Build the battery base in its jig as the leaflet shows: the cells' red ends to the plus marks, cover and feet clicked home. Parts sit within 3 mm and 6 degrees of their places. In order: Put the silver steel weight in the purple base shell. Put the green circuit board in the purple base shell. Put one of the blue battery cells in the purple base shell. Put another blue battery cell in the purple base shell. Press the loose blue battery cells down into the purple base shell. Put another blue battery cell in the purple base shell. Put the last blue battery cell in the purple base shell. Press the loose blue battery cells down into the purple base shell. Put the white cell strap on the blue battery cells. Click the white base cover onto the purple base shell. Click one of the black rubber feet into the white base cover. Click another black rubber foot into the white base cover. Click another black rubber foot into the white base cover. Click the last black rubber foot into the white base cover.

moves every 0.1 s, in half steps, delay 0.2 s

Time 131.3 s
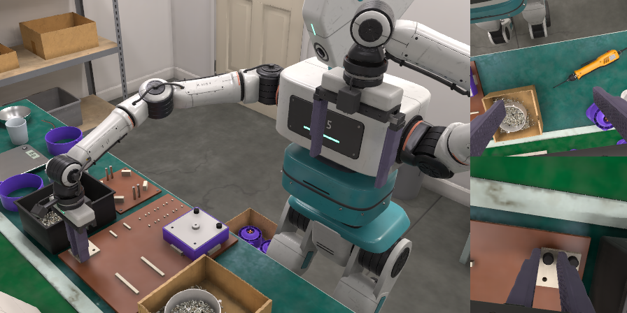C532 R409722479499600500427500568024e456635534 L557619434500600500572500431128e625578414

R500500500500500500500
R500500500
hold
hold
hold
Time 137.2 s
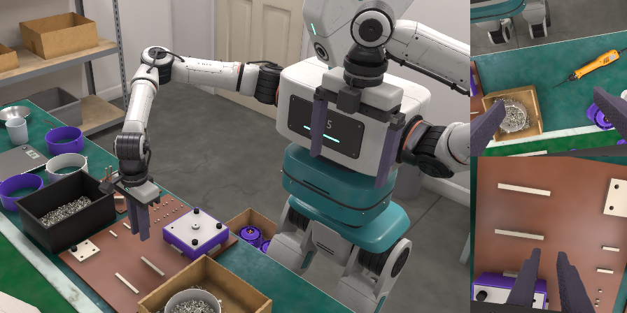C532 R445708484501600500427500568024e454621556 L557619434500600500572500431128e625578414

R388510499
R394510500
R400512499
R426518497
R457526499
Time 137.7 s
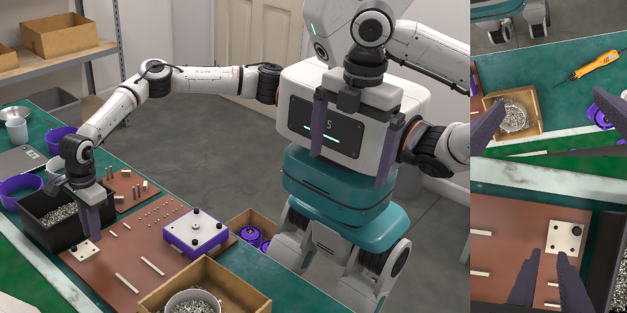C532 R414711484501600500427500568024e454627545 L557619434500600500572500431128e625578414

R478520499
hold
R499502497
hold
R500502500
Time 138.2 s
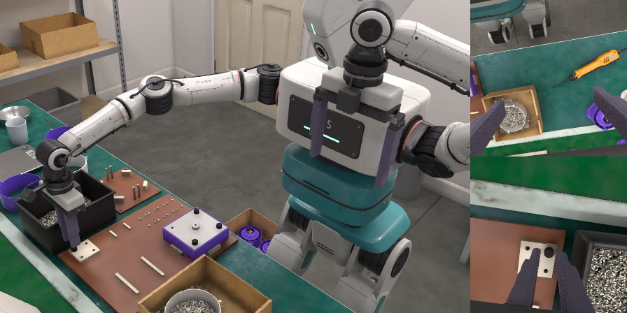C532 R402715485500600500427500568024e455632535 L557619434500600500572500431128e625578414

R499516502
R500532504
R501534503
R500524500
R500512500
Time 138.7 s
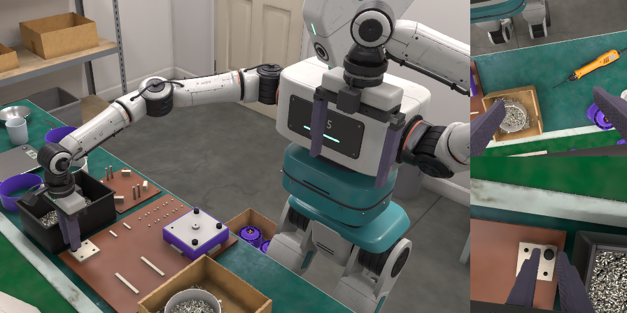C532 R402719485500600500427500568024e455634535 L557619434500600500572500431128e625578414

hold
hold
R500500500500500500476
hold
hold
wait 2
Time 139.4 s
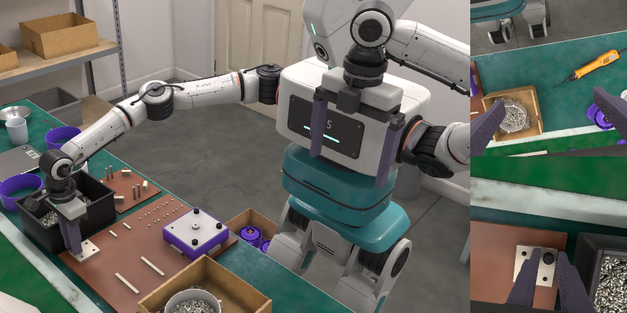C532 R402722485500600500427500568024e456636535 L557619434500600500572500431128e625578414

hold
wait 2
R502468501
R508440502
R535442508
R563460515e490456570
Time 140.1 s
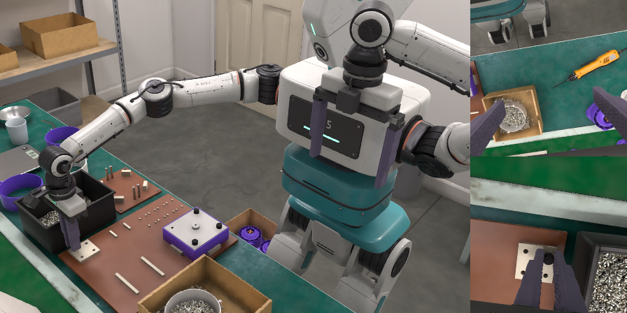C532 R403717485499600500427499568015e455635536 L557619433500600500572500431128e625578414

R583474519e495460575
R599486524e501468576
R612494526e503484573
R616496526e504492562
R614496525e507490550
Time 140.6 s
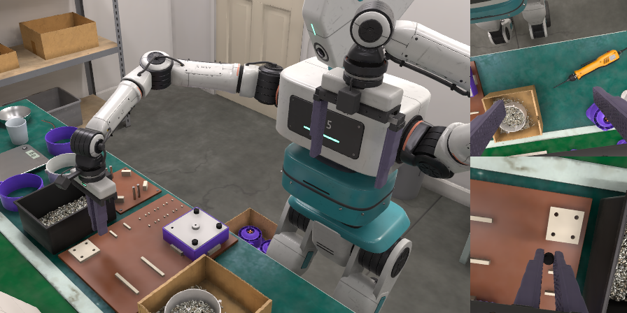C532 R423709490498600500427499568014e453623554 L557619433500600500572500431128e625578414

R613498527e508492543
R612496526
R612496526
R594506521
R559520513
